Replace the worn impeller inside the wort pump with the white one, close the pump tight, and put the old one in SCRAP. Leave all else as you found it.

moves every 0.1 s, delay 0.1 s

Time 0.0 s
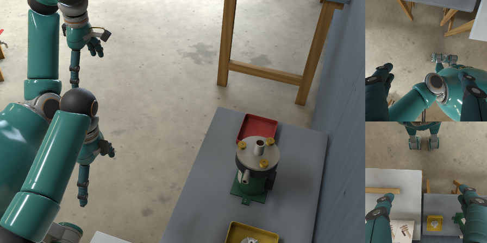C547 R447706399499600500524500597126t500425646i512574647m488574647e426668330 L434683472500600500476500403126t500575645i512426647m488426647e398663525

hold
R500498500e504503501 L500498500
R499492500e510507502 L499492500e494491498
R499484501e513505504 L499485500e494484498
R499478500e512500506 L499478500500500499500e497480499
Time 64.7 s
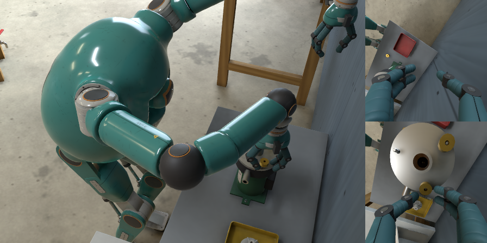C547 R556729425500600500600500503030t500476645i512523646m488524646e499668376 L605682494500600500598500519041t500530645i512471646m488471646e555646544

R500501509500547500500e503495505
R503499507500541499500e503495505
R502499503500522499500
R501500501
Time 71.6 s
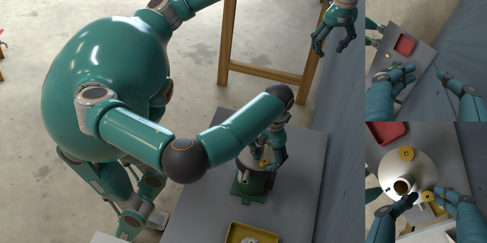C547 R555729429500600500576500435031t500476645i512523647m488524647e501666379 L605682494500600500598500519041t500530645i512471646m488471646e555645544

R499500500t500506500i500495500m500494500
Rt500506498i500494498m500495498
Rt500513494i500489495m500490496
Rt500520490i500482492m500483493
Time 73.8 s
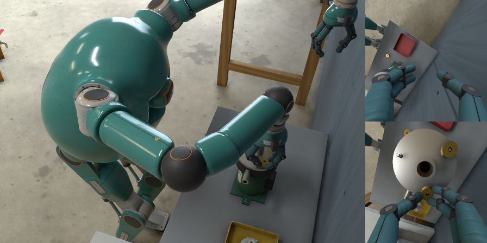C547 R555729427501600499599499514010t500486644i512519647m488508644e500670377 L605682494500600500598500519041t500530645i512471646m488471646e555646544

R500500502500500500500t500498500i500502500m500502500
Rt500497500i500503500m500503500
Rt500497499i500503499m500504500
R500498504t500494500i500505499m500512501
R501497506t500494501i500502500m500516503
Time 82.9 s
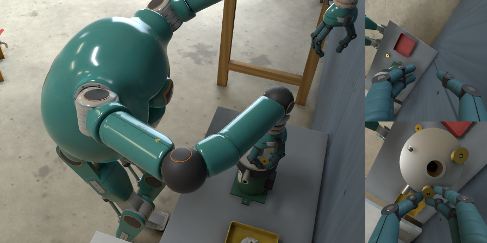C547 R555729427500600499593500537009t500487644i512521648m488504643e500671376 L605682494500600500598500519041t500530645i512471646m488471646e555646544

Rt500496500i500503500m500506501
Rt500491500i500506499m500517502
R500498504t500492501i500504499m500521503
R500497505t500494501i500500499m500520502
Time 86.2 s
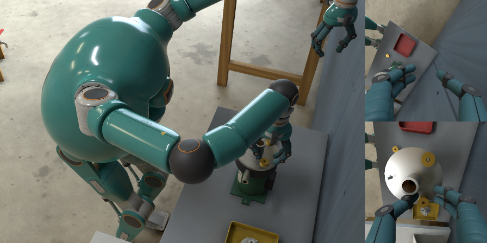C547 R559728432500600500598500479030t500476646i512524647m488524647e504669381 L605682494500600500598500519041t500530645i512471646m488471646e555646544

R497500495500455500500e496502495
R498501494499443500500e496503495
R502501491499440500500e500506498
R506500496500440500500t500505499e504507502
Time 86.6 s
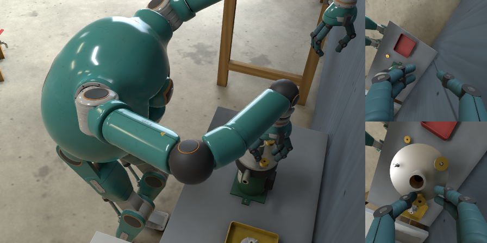C547 R558728432499600500595500531035t500471646i512524647m488524647e504671380 L605682495500600500598500519041t500530645i512471646m488471646e555646544

R509501504500442500500t500508498e506505505
R510500504500461499500t500510498
R510499498500487499500t500511498
R504500491500514500500t500511498
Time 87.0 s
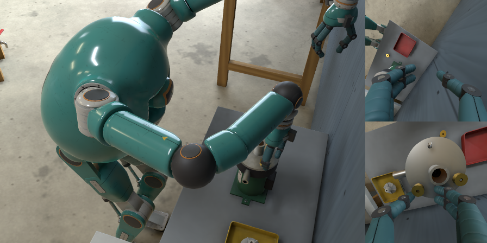C547 R561728430500600500549500587036t500470646i512524647m488524647e505673381 L605682494500600500598500518041t500530645i512471646m488471646e555646544

R497502486500535500500
R491502486500545500500t500498500
R487501490500547499500t500496501e488493490
R486500497500548499500t500496501e489491492
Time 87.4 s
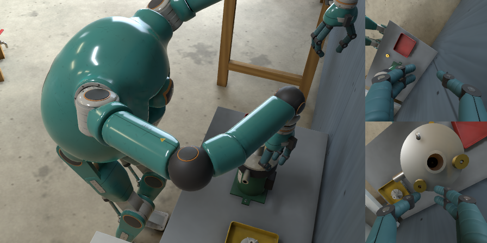C547 R561729426500600500580500560027t500480645i512524647m488524647e503673378 L605682494500600500598500519041t500530645i512471646m488471646e555646544

R487499502500548500500t500497501e492492495
R491500505500548500500
R495500508500548500500t500499500
R499500509501548500500
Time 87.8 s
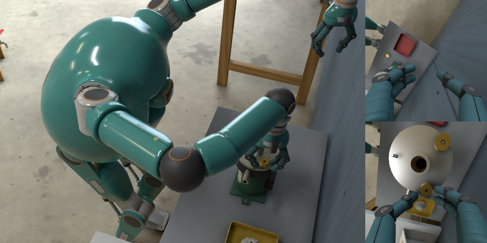C547 R555728426500600500600500493031t500476646i512524647m488524647e500669376 L605682494500600500598500519041t500530645i512471646m488471646e554646544

R502499508501546499500e503493505
R503500505500530499500
R501500502500512500500
hold
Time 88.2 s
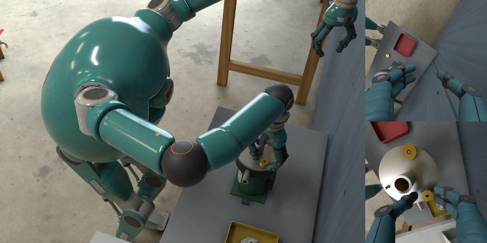C547 R555728429500600500578500437031t500475646i512524647m488524647e501667378 L605682494500600500598500519041t500530645i512471646m488471646e554646544

hold
Rt500504500i500496500m500496500
Rt500512500i500488500m500488500
Rt500505499i500496499m500496499
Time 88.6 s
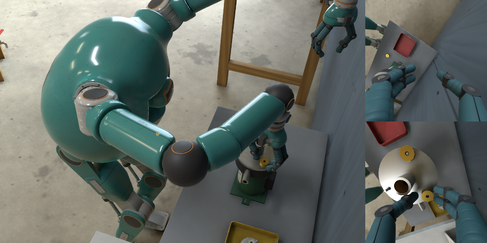C547 R555729429500600500576500435027t500477646i512522647m488522647e501667378 L605682494500600500598500519041t500530645i512471646m488471646e555646544

Rt500502500i500498500m500498500
Rt500505498i500496498m500495498
R499500500t500515495i500488497m500488497
Rt500522490i500482493m500482493
Rt500523489i500481492m500481492
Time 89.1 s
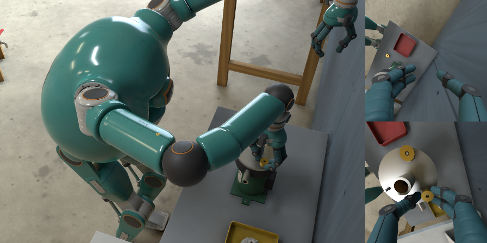C547 R555729429500600500576500436016t500484645i512516646m488517647e501668378 L605682494500600500598500519041t500530645i512471646m488471646e554646544

R500500500500498500500t500522489m500481492
R499500499500481500500i500482493
R499500499500461500500
R499500499499450501500m500482493
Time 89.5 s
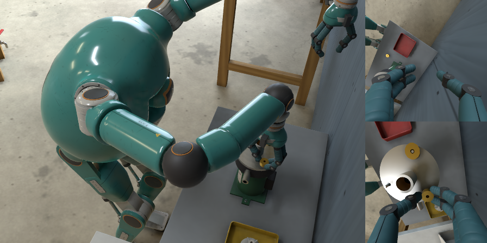C547 R555729429500600500588500452014t500485645i512516646m488516646e501668378 L605682494500600500598500519041t500530645i512471646m488471646e554646544

R500499499499449501500e501503500
R500499501500448501500i500480492m500487495
R500499501500448500500
R500499503501448500500i500476490m500492496
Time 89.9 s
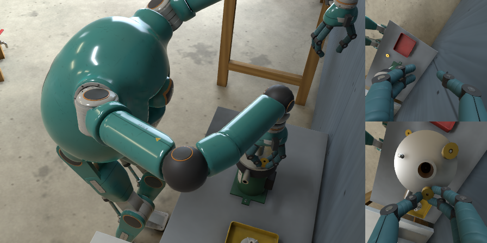C547 R555729427500600499597500525010t500486644i512519647m488509645e501670377 L605682494500600500598500519041t500530645i512471646m488471646e554645544

R499500502500519500500i500474489m500495498e499497500
Ri500471488m500498499
hold
R500499502
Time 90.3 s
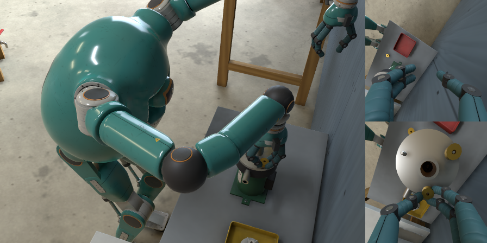C547 R555729427500600499598500519009t500487644i512519647m488508644e501671377 L605682494500600500598500519041t500530645i512471646m488471646e554645544

hold
hold
Rt500510496i500486495m500498499
R500499502500501500500t500501500i500499500m500499500
Rt500499500i500501500m500502500
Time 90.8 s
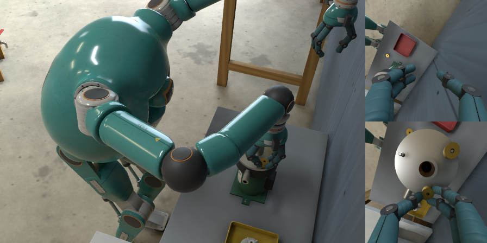C547 R555729427500600499598500518010t500487644i512519647m488508644e501670377 L605682494500600500598500519041t500530645i512471646m488471646e554645544

Rt500497500i500502500m500503500
Rt500496500i500503500m500504500
Rt500492500i500506499m500512501
R501499504t500493501i500504499m500515502
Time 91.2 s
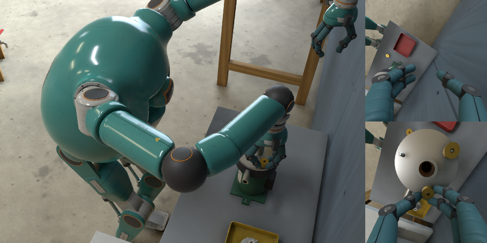C547 R555729427500600499598500518017t500483644i512523648m488510644e501670377 L605682494500600500598500519041t500530645i512471646m488471646e554645544

R501498505i500501499m500516502
R502497504t500497501i500498500
R501497503i500498500m500502501
Rm500498500
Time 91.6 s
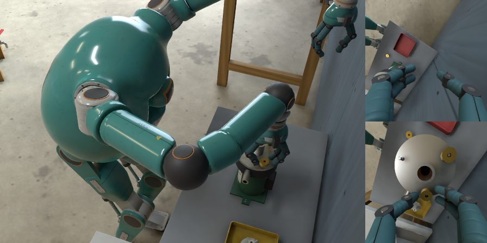C547 R556728429500600499598500518032t500476645i512525647m488526646e501670378 L605682494500600500598500519041t500530645i512471646m488471646e554645545

R500500501
hold
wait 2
R506501507501523500500
R511503512501542500500
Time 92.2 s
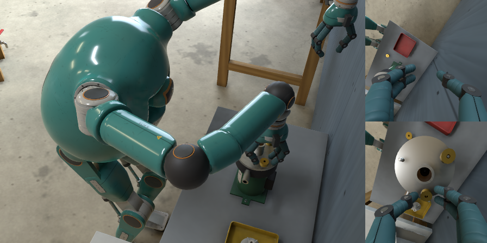C547 R556728429500600499598500517031t500476646i512524647m488524647e502670378 L605682494500600500598500519041t500530645i512471646m488471646e554645544

R511502505500531500500
R507501494499507500500
R501500492500478500500e497499497
R496500495500453500500e496502495
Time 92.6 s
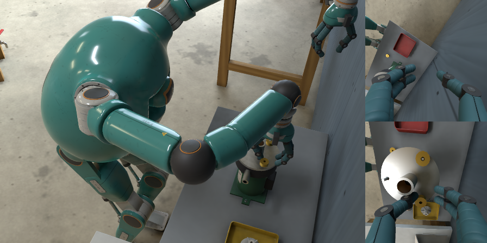C547 R560728431499600500598501479032t500475646i512524647m488524647e505670381 L605682494500600500598500519041t500530645i512471646m488471646e554645544

R498501494499443500500e498506496
R502501491499441500500t500502499e500506498
R507500498500440500500t500505499e504504503
R510501504500443500500t500509498e507505506
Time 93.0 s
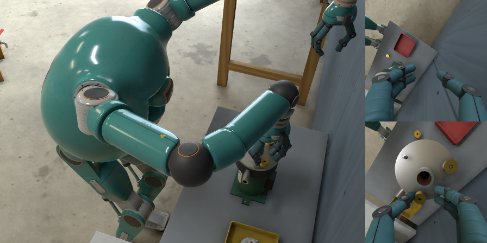C547 R558728431499600500585500552038t500469647i512524647m488524647e504672380 L605681494501600500598499519041t500530645i512471646m488471646e554645545

R511499503500464499500t500510498
R509499497500490500500t500512497
R497499489500521500500t500511497
R484500485500545499500t500507498
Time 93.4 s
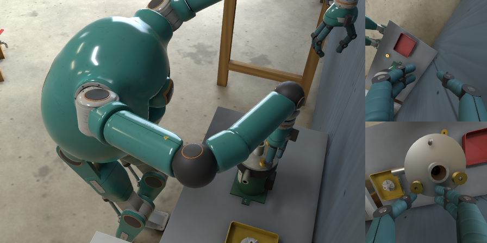C547 R562728430499600500549500587032t500475645i512524647m488524647e506673381 L605682494500600500598500519041t500530645i512471646m488471646e555646544

R480500496500555499500e486493488
R483500511500556499500t500500501e495490498
R498499517500557499500t500496502e506493508
R512500515500556500500t500495502e512495514
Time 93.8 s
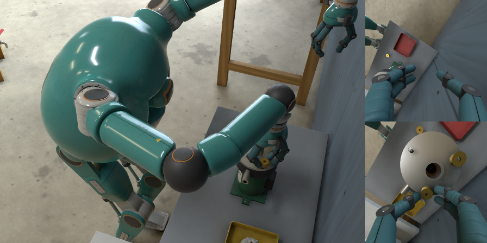C547 R555728429500600500595500531026t500481644i512524647m488524647e501671377 L605682494500600500598500519041t500530645i512471646m488471646e554646544

R515500504501537500500t500495501
R509500493501511500500
R501501492500481500500
R497500495499456500500
